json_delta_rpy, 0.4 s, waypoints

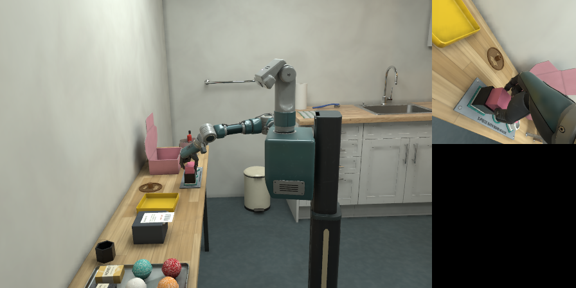R 537 -384 915, 8 -35 -94, 98 19 1, 25, tips 15 17 125, 15 71 125, 6 45 63, -10 42 56, -22 42 51. Base. Camera 8 1229 1501, 22 -94 -27, -97 -22 -4

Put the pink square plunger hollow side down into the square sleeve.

{"arm": {"position": {"x": 0.1, "y": 0.9, "z": -10.0}, "rotation": {"roll": -0.2, "pitch": 0.0, "yaw": 1.0}, "grip": 0.10, "thumb": {"thumb_x": 2.0, "thumb_y": 19.0, "thumb_z": -4.0}, "index": {"index_x": 2.1, "index_y": -17.6, "index_z": -4.3}, "ring": {"ring_x": 0.0, "ring_y": 1.0, "ring_z": -1.0}, "little": {"little_x": 0.7, "little_y": -0.9, "little_z": 0.5}}, "base": {"forward": 0.0, "left": -0.1, "turn_left": 0.0}}
